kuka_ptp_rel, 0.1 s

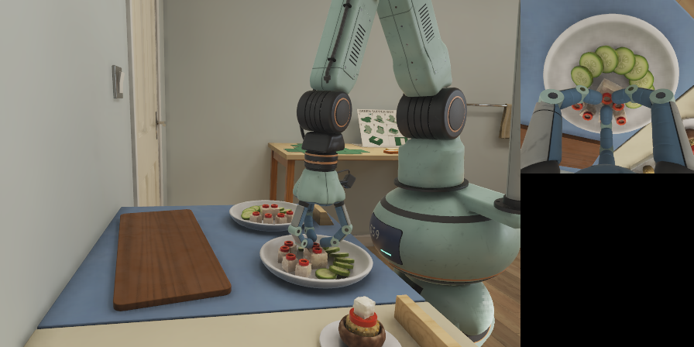R joints -27 21 132 -10 21 -54, 304 164 41, 0 0 -100, 0 100 0, 17, tips 0 -17 132, 14 7 132, -15 7 133. Torso joints 291. Base. Camera 525 780 309, -17 -96 -20, -98 17 3

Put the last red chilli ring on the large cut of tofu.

GRIP(21.7)
SET_middle({middle_x -0.3, middle_y 1.1, middle_z -0.2})
